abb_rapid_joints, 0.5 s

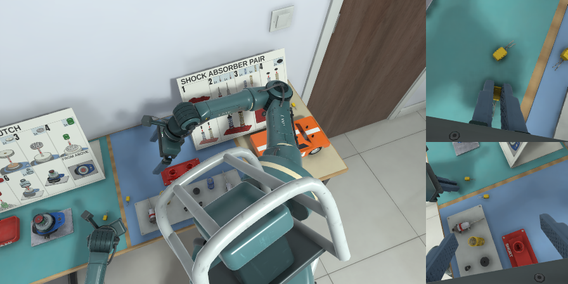R joints 68 67 -57 128 -101 71 18, 442 -192 1020, 45 38 -81, 65 -76 1, 110. L joints 49 28 -66 100 -142 72 35, 511 50 818, 43 -23 -87, -48 -88 0, 11. Torso joints 381. Base. Camera 17 101 1832, 30 -44 -85, -86 -50 -5
T_ROB_R: MoveAbsJ [67.6,66.8,-57.3,127.8,-100.8,70.8,18.3], vmax, fine, tool0;
T_ROB_R: g_MoveTo 110.0;
T_ROB_L: MoveAbsJ [48.7,27.6,-66.5,99.9,-141.9,72.5,35.4], vmax, fine, tool0;
T_ROB_L: g_MoveTo 10.9;
Set_torso [380.7];
Set_base [0.0,0.0,0.0];

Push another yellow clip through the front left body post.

T_ROB_R: MoveAbsJ [64.6,52.6,-60.3,102.3,-85.3,71.1,-31.8], vmax, fine, tool0;
T_ROB_R: g_MoveTo 51.5;
T_ROB_L: MoveAbsJ [51.2,27.9,-64.9,102.5,-139.4,76.4,35.7], vmax, fine, tool0;
T_ROB_L: g_MoveTo 0.0;
